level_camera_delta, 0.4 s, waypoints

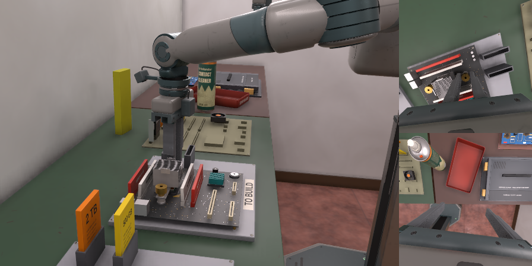R 247 140 1633, 0 100 0, 27 0 96, 128. L -49 357 810, 1 100 0, 33 0 94, 27. Base. Camera 411, 1 33 95, 100 -3 0

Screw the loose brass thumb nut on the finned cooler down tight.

R500500500500500500500 L500500500500415500500 B500500500
